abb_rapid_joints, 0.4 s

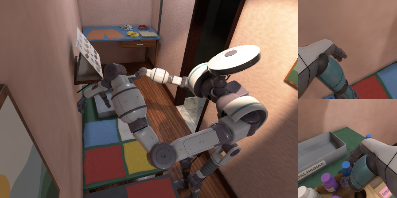R joints -6 46 44 90 74 -53 24, 497 -776 61, 41 46 -78, 71 -71 -5, 26, tips 22 32 153, 31 77 155, 6 80 155. L joints 101 9 -53 89 41 -108 56, 784 -101 446, 0 -1 -100, -100 0 0, 119, tips 22 14 152, 30 -130 154, 6 -130 154. Torso joints 496. Base. Camera 758 682 1110, -26 -74 -62, -96 28 7
T_ROB_R: MoveAbsJ [-5.7,46.3,43.7,90.4,74.4,-53.1,24.3], vmax, fine, tool0;
T_ROB_R: g_MoveTo 25.7;
T_ROB_R: Set_thumb [22.3,32.4,153.1];
T_ROB_R: Set_index [30.7,77.3,155.2];
T_ROB_R: Set_middle [6.1,79.8,154.7];
T_ROB_L: MoveAbsJ [100.7,9.3,-52.7,89.3,40.5,-108.0,55.7], vmax, fine, tool0;
T_ROB_L: g_MoveTo 119.0;
T_ROB_L: Set_thumb [21.6,13.5,151.9];
T_ROB_L: Set_index [29.9,-129.7,153.6];
T_ROB_L: Set_middle [5.8,-130.2,154.5];
Set_torso [496.2];
Set_base [0.0,0.0,0.0];

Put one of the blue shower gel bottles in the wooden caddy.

T_ROB_R: MoveAbsJ [-5.6,46.3,43.5,90.3,74.5,-53.2,24.3], vmax, fine, tool0;
T_ROB_R: g_MoveTo 29.9;
T_ROB_R: Set_thumb [22.3,30.2,153.3];
T_ROB_R: Set_index [30.7,80.0,155.2];
T_ROB_R: Set_middle [6.2,83.2,155.4];
T_ROB_L: MoveAbsJ [100.8,9.2,-52.7,89.2,40.5,-108.0,55.7], vmax, fine, tool0;
